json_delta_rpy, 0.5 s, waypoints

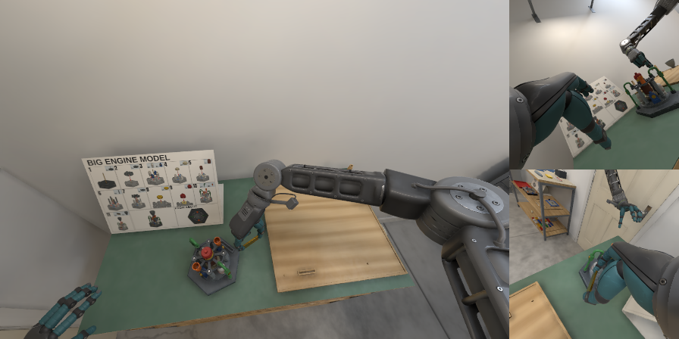R 419 -20 152, -18 -10 -98, -47 88 0, 31, tips 15 14 124, 15 76 125, 6 45 64, -10 42 56. L 298 376 149, 64 -42 -64, -55 34 -76, 96, tips 15 12 123, 21 -106 124, 4 -106 125, -13 -107 122. Base. Camera 235 -9 721, 62 -8 -78, -12 -99 0

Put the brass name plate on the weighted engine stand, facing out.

{"right": {"position": {"x": 17.9, "y": 39.3, "z": 21.6}, "rotation": {"roll": 0.4, "pitch": -0.1, "yaw": -34.3}, "grip": 0.16, "thumb": {"thumb_x": 0.3, "thumb_y": 12.3, "thumb_z": -1.2}, "index": {"index_x": 1.3, "index_y": -12.1, "index_z": -2.0}, "middle": {"middle_x": 0.0, "middle_y": 0.0, "middle_z": -0.1}, "ring": {"ring_x": 0.0, "ring_y": 0.0, "ring_z": -0.1}}, "left": {"position": {"x": 0.2, "y": 0.1, "z": 0.1}}, "base": {"forward": -0.2, "left": 0.0, "turn_left": 0.0}}
